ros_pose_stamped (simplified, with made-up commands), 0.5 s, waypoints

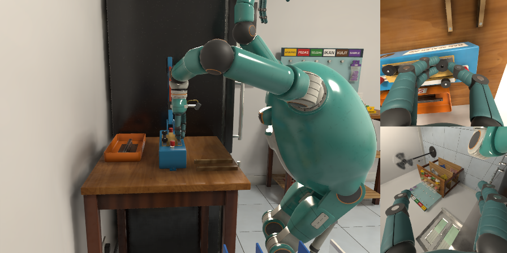R 119 -243 624, -49 -50 -71, 70 26 -66, 126, tips 0 -75 146, 12 74 147, -12 74 147. L 498 139 105, -1 0 -100, -4 100 0, 15, tips 0 15 145, 12 -15 146, -12 -17 146. Base. Camera 307 1211 381, 13 -97 -21, -99 -14 1
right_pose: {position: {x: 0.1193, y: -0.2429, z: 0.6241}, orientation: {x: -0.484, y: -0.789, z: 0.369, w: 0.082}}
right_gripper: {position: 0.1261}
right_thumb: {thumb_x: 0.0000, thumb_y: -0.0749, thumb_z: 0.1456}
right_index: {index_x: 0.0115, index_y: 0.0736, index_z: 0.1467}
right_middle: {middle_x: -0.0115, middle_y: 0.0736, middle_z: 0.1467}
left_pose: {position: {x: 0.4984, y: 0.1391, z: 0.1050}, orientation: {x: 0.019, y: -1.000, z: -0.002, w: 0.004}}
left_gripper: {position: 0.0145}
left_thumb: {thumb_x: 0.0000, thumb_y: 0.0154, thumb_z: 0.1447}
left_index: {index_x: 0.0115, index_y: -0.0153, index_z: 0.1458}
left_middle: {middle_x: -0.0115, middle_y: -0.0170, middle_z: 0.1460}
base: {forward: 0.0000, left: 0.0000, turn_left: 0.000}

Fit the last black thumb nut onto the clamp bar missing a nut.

right_pose: {position: {x: 0.1194, y: -0.2428, z: 0.6241}, orientation: {x: -0.484, y: -0.789, z: 0.369, w: 0.082}}
left_pose: {position: {x: 0.5007, y: 0.1394, z: 0.0987}, orientation: {x: -0.400, y: -0.916, z: -0.003, w: 0.003}}
left_gripper: {position: 0.0000}
left_thumb: {thumb_x: 0.0000, thumb_y: 0.0032, thumb_z: 0.1397}
left_index: {index_x: 0.0115, index_y: -0.0063, index_z: 0.1426}
left_middle: {middle_x: -0.0115, middle_y: -0.0070, middle_z: 0.1427}
base: {forward: 0.0000, left: 0.0001, turn_left: 0.000}
